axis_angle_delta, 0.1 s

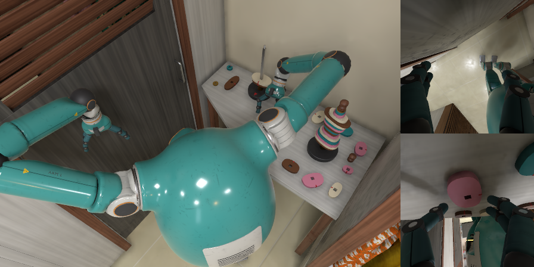R 311 -394 34, -34 50 -80, -89 -44 11, 72, tips 0 -45 145, 12 44 146, -12 44 146. L 278 282 285, 7 7 -100, -8 -99 -8, 126, tips 0 75 145, 12 -74 147, -12 -74 147. Base. Camera -387 74 1113, 55 -11 -82, -34 -93 -10

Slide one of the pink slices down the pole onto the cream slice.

right position: 0.0 0.1 -1.2; rotation: -0.30 -0.93 0.21 0.1; gripper: 5.4; thumb: 0.0 1.2 0.0; index: 0.0 -1.2 0.0; middle: 0.0 -1.2 0.0
left position: 0.0 0.0 0.0
base: 0.0 0.0 0.0
